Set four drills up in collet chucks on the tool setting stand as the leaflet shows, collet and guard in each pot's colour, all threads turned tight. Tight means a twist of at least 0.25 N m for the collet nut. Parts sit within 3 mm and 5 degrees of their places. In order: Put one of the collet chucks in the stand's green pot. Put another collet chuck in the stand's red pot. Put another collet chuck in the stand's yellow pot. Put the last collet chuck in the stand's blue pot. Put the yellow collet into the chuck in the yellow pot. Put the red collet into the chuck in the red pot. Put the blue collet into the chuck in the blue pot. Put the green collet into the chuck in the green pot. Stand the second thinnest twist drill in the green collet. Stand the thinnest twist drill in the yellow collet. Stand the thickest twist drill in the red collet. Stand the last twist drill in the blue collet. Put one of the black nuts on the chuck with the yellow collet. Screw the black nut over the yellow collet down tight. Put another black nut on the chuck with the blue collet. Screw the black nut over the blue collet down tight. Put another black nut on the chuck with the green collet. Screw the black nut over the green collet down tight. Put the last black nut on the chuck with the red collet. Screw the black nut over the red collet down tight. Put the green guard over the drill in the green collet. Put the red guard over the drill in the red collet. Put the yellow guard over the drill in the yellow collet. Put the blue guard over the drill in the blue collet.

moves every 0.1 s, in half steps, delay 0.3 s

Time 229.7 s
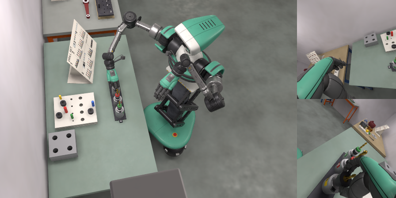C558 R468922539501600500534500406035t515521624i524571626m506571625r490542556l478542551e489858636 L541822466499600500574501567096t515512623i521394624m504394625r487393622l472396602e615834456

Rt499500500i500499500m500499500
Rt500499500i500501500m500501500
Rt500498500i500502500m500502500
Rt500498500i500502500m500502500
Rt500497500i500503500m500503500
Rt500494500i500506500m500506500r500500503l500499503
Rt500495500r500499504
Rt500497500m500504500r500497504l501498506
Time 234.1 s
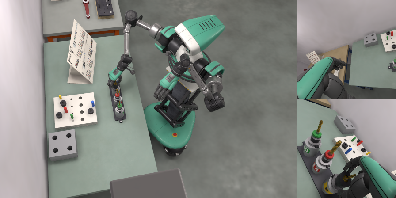C558 R468922539499600500423500437052t514513625i524580626m506580625r490540566l479539559e491859640 L541822465499600500574501567096t515512623i521394624m504394625r487393622l472396602e615834456

R501504502t501505500i500494500m500495500
R500502500t500505500m500495500
Rt500505500i500493500m500495500
Rt500505500i500493500m500495500
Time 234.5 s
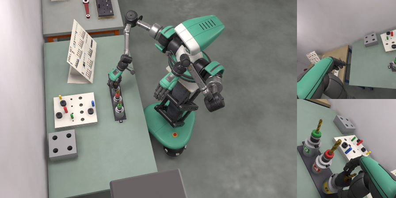C558 R468923540500600500422500437049t515514625i524578626m506578625r490540566l479539559e491859640 L541822466499600500574501567096t515512623i521394624m504394625r487393622l472396602e615834456

Rt500505500i500498500m500495500
Rt500500499m500495500
Rt501509498i499492498m500496498
Rt502526493i498483496m499489496r500500497l500500498
